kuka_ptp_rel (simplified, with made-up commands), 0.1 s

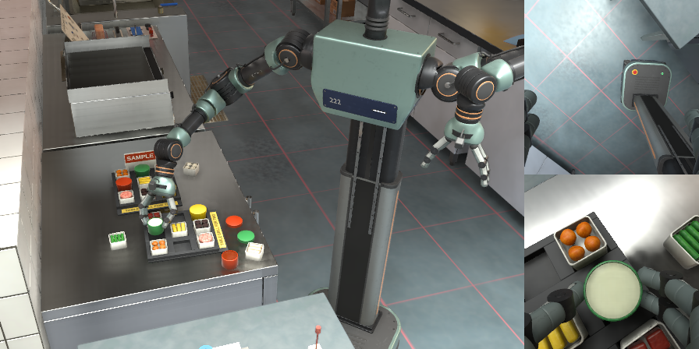R joints -14 53 85 68 -41 65, 474 -512 69, 55 12 -83, 22 -98 0, 44, tips 0 -30 145, 12 31 147, -12 31 146. L joints 13 121 139 -60 77 -48, 314 326 442, 0 0 -100, 0 -100 0, 126, tips 0 75 145, 12 -74 147, -12 -74 147. Torso joints 890. Base. Camera 1633 475 1226, -74 -39 -55, -47 88 2

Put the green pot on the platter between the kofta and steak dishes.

R: PTP_REL {A1 0.45, A2 -0.81, A3 -0.93, A4 -0.03, A5 0.02, A6 -1.07}
R: GRIP(28.7)
